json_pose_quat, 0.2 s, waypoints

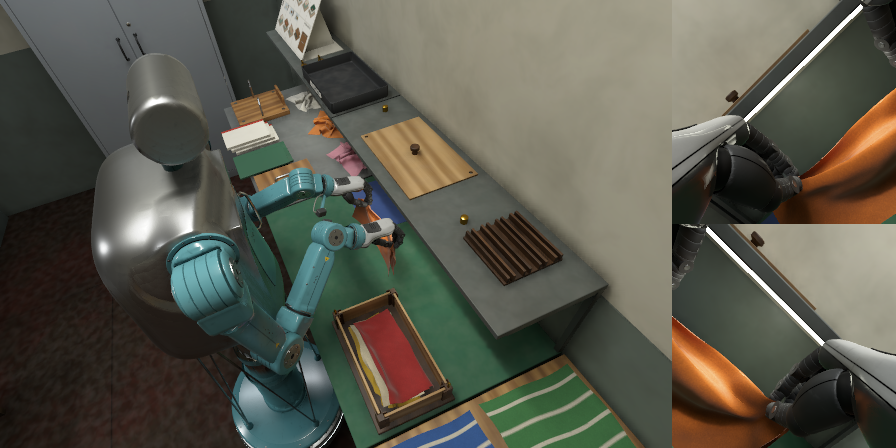R 458 -51 222, 38 0 -93, 93 1 38, 0, tips 18 44 123, 21 58 126, 4 54 124. L 456 130 223, 38 0 -93, -93 -1 -38, 0, tips 20 -45 122, 21 -59 127, 5 -55 126. Base. Camera 167 -677 1064, 16 66 -73, 93 -35 -12
{"right": {"position": [0.458, -0.051, 0.222], "rotation": [0.136, 0.690, 0.698, 0.135], "gripper": 0.000, "thumb": [0.018, 0.044, 0.123], "index": [0.021, 0.058, 0.126], "middle": [0.004, 0.054, 0.124]}, "left": {"position": [0.456, 0.130, 0.223], "rotation": [0.137, -0.696, 0.691, -0.137], "gripper": 0.000, "thumb": [0.020, -0.045, 0.122], "index": [0.021, -0.059, 0.127], "middle": [0.005, -0.055, 0.126]}, "base": [0.000, 0.000, 0.000]}

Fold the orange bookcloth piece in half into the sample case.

{"right": {"position": [0.457, -0.053, 0.223], "rotation": [0.136, 0.690, 0.698, 0.137], "thumb": [0.018, 0.046, 0.121], "index": [0.021, 0.052, 0.124], "middle": [0.005, 0.052, 0.123]}, "left": {"position": [0.456, 0.127, 0.224], "rotation": [0.138, -0.696, 0.691, -0.136], "thumb": [0.020, -0.048, 0.121], "index": [0.022, -0.054, 0.126], "middle": [0.005, -0.054, 0.125]}, "base": [-0.007, -0.026, 0.000]}
